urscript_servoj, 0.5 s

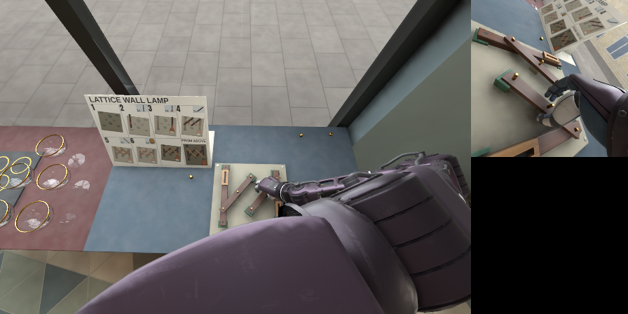R joints 3 64 -72 112 -26 -32 79, 256 -204 41, 2 0 -100, 90 44 2, 34, tips 13 16 105, 20 63 106, 5 63 105, -8 35 52, -18 34 47. Torso joints 848. Base. Head -22 63. Camera 108 -27 749, 42 -17 -89, -38 -92 0
servoj([0.0494, 1.1139, -1.2652, 1.9573, -0.4597, -0.5611, 1.3825])
rq_move(147)
set_thumb([0.013, 0.016, 0.105])
set_index([0.020, 0.063, 0.106])
set_middle([0.005, 0.063, 0.105])
set_ring([-0.008, 0.035, 0.052])
set_little([-0.018, 0.034, 0.047])
set_torso([0.848])
set_base([0.000, 0.000, 0.0000])
set_head([-0.3901, 1.0983])

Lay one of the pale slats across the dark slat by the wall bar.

servoj([0.0105, 1.2014, -1.2450, 2.0557, -0.5734, -0.5488, 1.3622])
rq_move(140)
set_thumb([0.013, 0.014, 0.105])
set_index([0.020, 0.064, 0.106])
set_middle([0.005, 0.064, 0.105])
set_ring([-0.008, 0.034, 0.055])
set_little([-0.018, 0.033, 0.049])
